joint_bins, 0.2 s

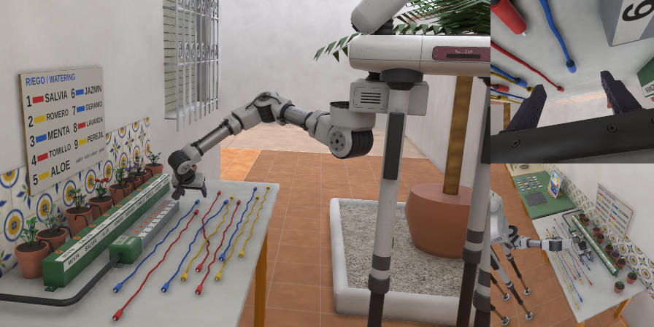R joints 36 103 -124 88 71 -89 -44, 818 -151 56, 10 -71 -70, 99 15 -1, 74. Torso joints 653. Base. Camera 89 1435 592, 31 -92 -23, -95 -32 2

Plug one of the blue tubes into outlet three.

131 121 124 120 122 134 126 80 128 128 128 128
